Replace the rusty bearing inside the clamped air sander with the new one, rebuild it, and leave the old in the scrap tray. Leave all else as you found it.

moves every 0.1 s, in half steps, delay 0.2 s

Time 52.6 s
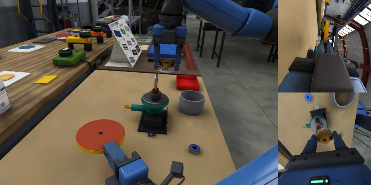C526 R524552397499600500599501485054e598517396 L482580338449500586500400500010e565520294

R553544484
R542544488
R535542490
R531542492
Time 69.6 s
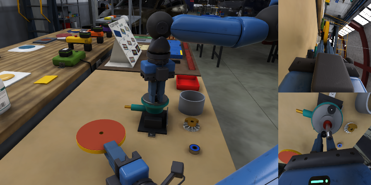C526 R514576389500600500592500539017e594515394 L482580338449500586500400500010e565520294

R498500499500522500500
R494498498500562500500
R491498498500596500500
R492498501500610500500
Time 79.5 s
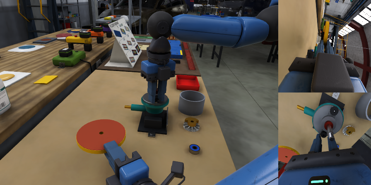C526 R514576390500600500594500533024e594515394 L482580338449500586500400500010e565520294

R492498503500612500500
R493500505500606500488
R496500505500576500500
R497498503500540500500
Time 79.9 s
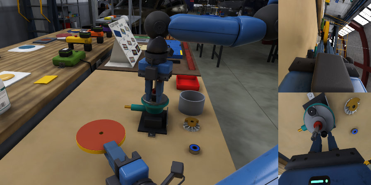C526 R512576390500600500587500451024e592515394 L482580338449500586500400500010e565520294

R500498500500506500500
R503500497500476500500
R504500495500438500500
R507500495500404500500
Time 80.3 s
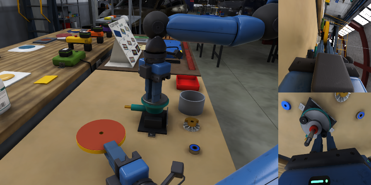C526 R511576390500600500565500424018e591514394 L482580338449500586500400500010e565520294

R508500497500390500500
R510500498499388502500
R510500501499388502500
R510500501500394500510
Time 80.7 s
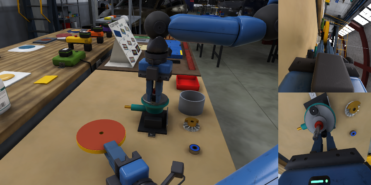C526 R512576389500600500598500478018e592515394 L482580338449500586500400500010e565520294

R507500501500424500506
R504500501500460500500
R503500500500494500500
R500500497500524500500
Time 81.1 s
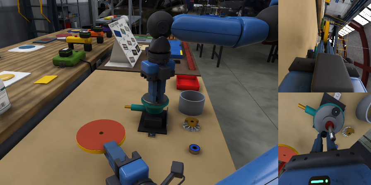C526 R514576390500600500587500550018e594516394 L482580338449500586500400500010e565520294

R494498498500564500500
R491498498500596500500
R490500499500608500500
R490500502500612500500
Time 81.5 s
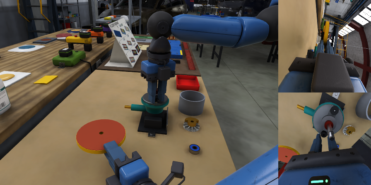C526 R514576389500600500594500533024e594515394 L482580338449500586500400500010e565520294

R492498503500612500500
R493498505500606500488
R496500505500576500500
R499500502500540500500
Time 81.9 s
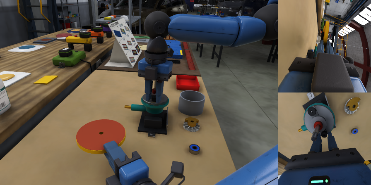C526 R512576390500600500587500451024e592515394 L482580338449500586500400500010e565520294

R500498500500506500500
R501498498500476500500
R504498495500436500500
R507498495500404500500
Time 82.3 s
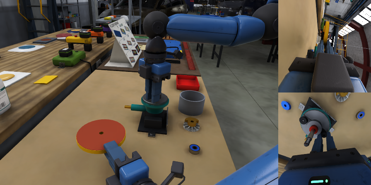C526 R511576390500600500565500424017e591514394 L482580338449500586500400500010e565520294

R508498497500392500500
R510498498500388500500
R510498501500388500500
R510498501500394500510
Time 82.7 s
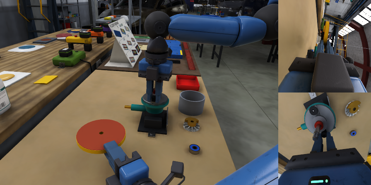C526 R512576389500600500597500477017e592515394 L482580338449500586500400500010e565520294

R507498501500424500507
R504498501500460500500
R503498500500494500500
R500500500500524500500
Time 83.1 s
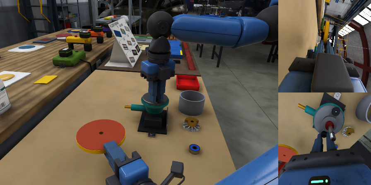C526 R514576390500600500587500549017e594516394 L482580338449500586500400500010e565520294

R494500498500562500500
R491500498500596500500
R490500499500610500500
R492500501500610500500
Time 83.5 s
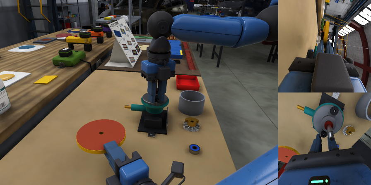C526 R514576389500600500594500533024e594515394 L482580338449500586500400500010e565520294

R493500502500610500500
R493498505500606500488
R496498505500576500500
R497498503500542500500
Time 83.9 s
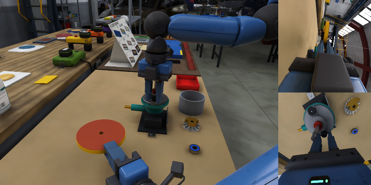C526 R512576389500600500587500451024e592515394 L482580338449500586500400500010e565520294

R499500502500518500500
hold
hold
hold
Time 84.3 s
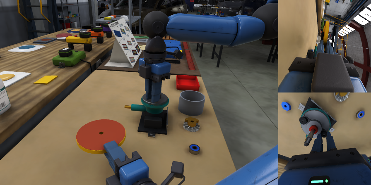C526 R511576390500600500562500421017e591514394 L482580338449500586500400500010e565520294

hold
R501500498500488500500
R501500498500470500500
R505500497500438500500
R507500495500406500500
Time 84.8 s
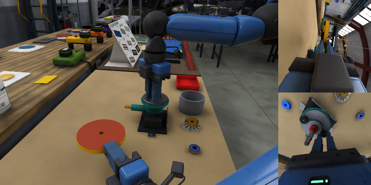C526 R511576390500600500567500426017e591514394 L482580338449500586500400500010e565520294

R508500497500392500500
R510500498500388500500
R510500501500388500500
R509500502500394500510
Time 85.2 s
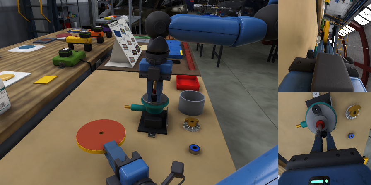C526 R513576389500600500599500488017e592515394 L482580338449500586500400500010e565520294

R506500502500424500506
R504500501500460500500
R503500500500494500500
R498500499500524500500
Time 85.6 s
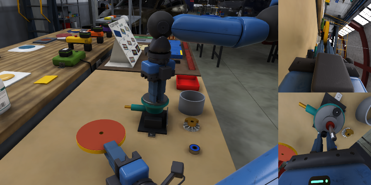C526 R514576390500600500585500552017e594516394 L482580338449500586500400500010e565520294

R494498498500562500500
R491498498500596500500
R493500499500610500500
R492500501500610500500
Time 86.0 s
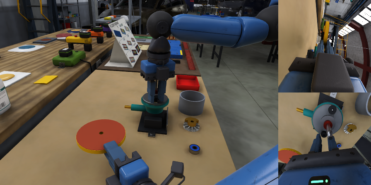C526 R514576389500600500597500523023e594515394 L482580338449500586500400500010e565520294

R492500503500610500500
R493498505500606500488
R496498505499576502500
R497498503499540502500
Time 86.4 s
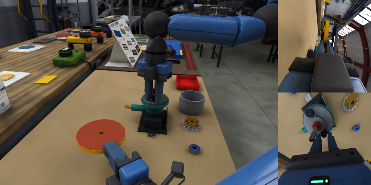C526 R512576390500600500582500443023e591514394 L482580338449500586500400500010e565520294

R500500500500506500500
R501498498500478500500
R504498495500438500500
R507498495500404500500
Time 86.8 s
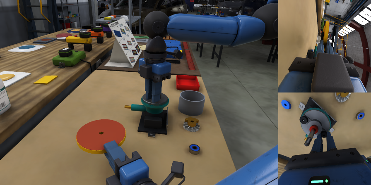C526 R511576390500600500567500426018e591514394 L482580338449500586500400500010e565520294

R508498497500390500500
R510498498500388500500
R510498501500388500500
R510498501500394500510
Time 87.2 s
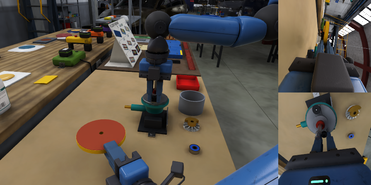C526 R513576389500600500599500488018e592515394 L482580338449500586500400500010e565520294

R507498501500424500506
R504498501500460500500
R503500500500494500500
R500500500500520500500
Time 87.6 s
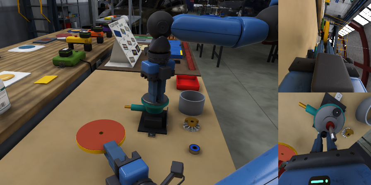C526 R514576390500600500585500552020e594516394 L482580338449500586500400500010e565520294

R496500499500554500500
R493500499500584500500
R492500501500596500500
R493498502500598500500
